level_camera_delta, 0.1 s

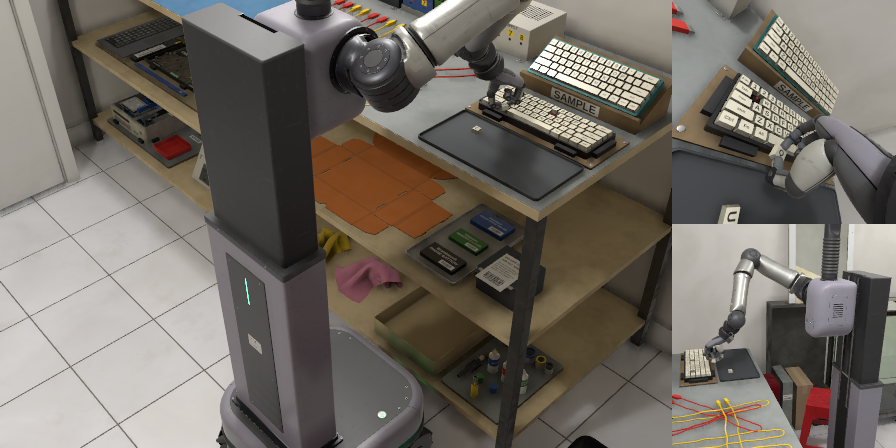R 334 928 1550, 0 100 -1, 96 1 27, 6, tips 15 26 91, 15 50 92, 5 38 53, -8 36 47. Base. Camera 976, -3 62 78, 100 4 0

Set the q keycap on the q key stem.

R526500558501471500494t501506497i501493497m500500501r500500500
